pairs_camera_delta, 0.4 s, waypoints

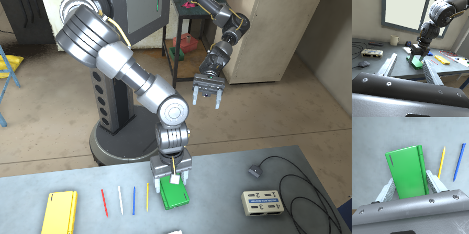R -16 207 768, -2 78 62, -94 19 -28, 75. L 101 -49 837, -17 72 -67, -98 -18 6, 66. Camera 726, 8 -67 -74

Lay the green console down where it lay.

R: position x=+0 y=+2 z=+1 rotation rx=+0.0 ry=+0.0 rz=-0.1 grip=-10 | L: position x=+0 y=+0 z=+0
